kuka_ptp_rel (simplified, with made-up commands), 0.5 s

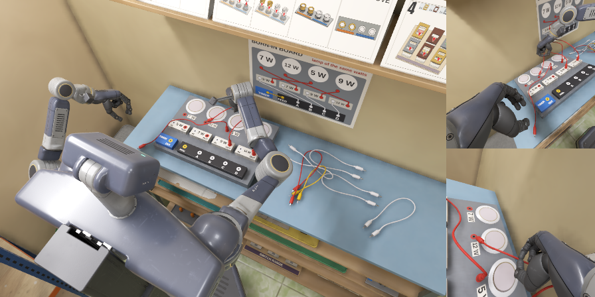R joints 1 79 -70 46 68 -59 -1, 662 64 112, 1 0 -100, 74 67 1, 0, tips 17 39 107, 19 52 108, 6 44 66, -9 40 59, -21 40 54. L joints 90 67 -50 102 95 -97 1, 384 376 228, -7 -33 -94, -98 21 0, 24, tips 15 -27 125, 24 -67 125, 6 -66 125, -10 -40 66, -22 -39 59. Torso joints 526. Base. Camera -112 -419 1202, 44 33 -83, 47 -88 -9

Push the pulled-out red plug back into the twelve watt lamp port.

R: PTP_REL {A1 4.44, A2 2.33, A3 6.62, A4 10.46, A5 6.83, A6 3.08, A7 -8.59}
R: SET_middle({middle_x 0.1, middle_y 1.0, middle_z -1.4})
R: SET_ring({ring_x -0.9, ring_y 1.6, ring_z -1.9})
R: SET_little({little_x -0.5, little_y 1.3, little_z -2.4})
L: PTP_REL {A1 -7.29, A2 -4.34, A3 -4.80, A4 3.40, A5 -8.19, A6 7.59, A7 10.20}
